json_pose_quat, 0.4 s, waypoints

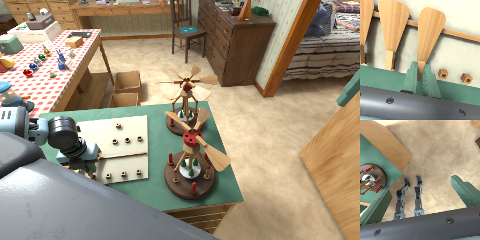R 491 -234 407, 0 0 -100, 0 -100 0, 110. L 277 447 53, -1 1 -100, 50 -87 -1, 11. Base. Camera 123 31 617, 65 26 -71, 38 -93 0
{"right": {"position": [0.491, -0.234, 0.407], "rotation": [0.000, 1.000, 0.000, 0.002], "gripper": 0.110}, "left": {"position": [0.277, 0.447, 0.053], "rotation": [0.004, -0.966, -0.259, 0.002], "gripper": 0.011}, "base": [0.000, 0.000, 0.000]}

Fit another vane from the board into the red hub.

{"right": {"position": [0.490, -0.234, 0.407]}, "left": {"position": [0.296, 0.405, 0.111], "rotation": [0.004, -1.000, -0.023, 0.000], "gripper": 0.000}}
